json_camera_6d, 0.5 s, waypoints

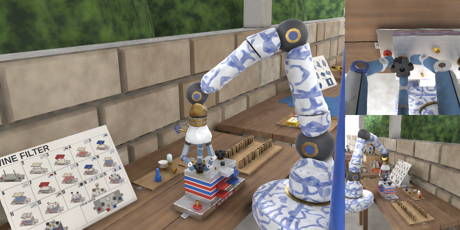R 92 172 1125, 5 96 29, 94 -14 31, 38, tips 0 -27 146, 25 11 146, -21 15 145. Base. Camera 630, -5 -96 -28
{"arm": {"position": [0.092, 0.172, 1.125], "rotation": [-0.338, -0.253, 0.907, 0.940, -0.142, 0.310], "gripper": 0.038, "thumb": [0.000, -0.027, 0.146], "index": [0.025, 0.011, 0.146], "middle": [-0.021, 0.015, 0.145]}, "base": [0.000, 0.000, 0.000]}

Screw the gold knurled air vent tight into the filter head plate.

{"arm": {"position": [0.072, 0.113, 1.151], "rotation": [-0.612, -0.189, 0.768, 0.789, -0.215, 0.576], "gripper": 0.039, "thumb": [0.000, -0.026, 0.146], "index": [0.025, 0.013, 0.147], "middle": [-0.023, 0.015, 0.146]}, "base": [0.000, 0.000, 0.000]}
